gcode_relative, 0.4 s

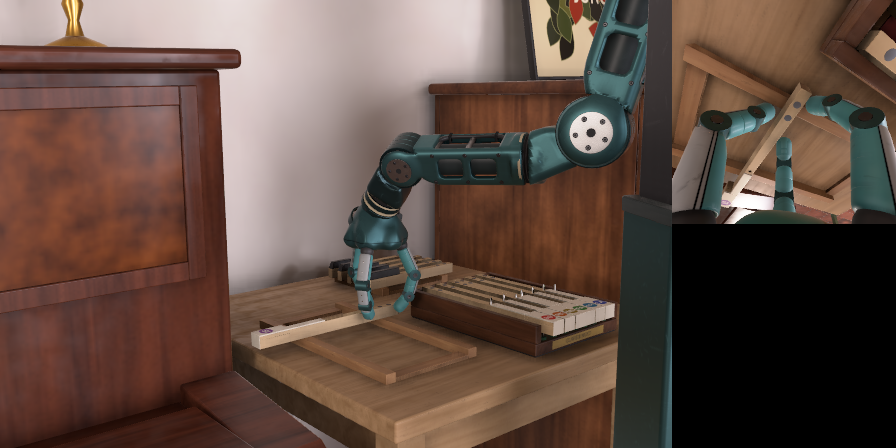R 310 332 37, 0 0 -100, -84 -54 0, 43, tips 0 -20 152, 30 17 152, -30 17 153. Base. Camera -845 481 371, 98 -7 -17, -8 -100 -2

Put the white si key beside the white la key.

G91 G1 X0.0 Y0.1 Z-2.8 A0.0 B0.0 C0.0 S40.8
M100 (thumb) 0.0 2.6 0.0
M100 (index) -2.9 -1.9 0.0
M100 (middle) 2.9 -1.9 0.0
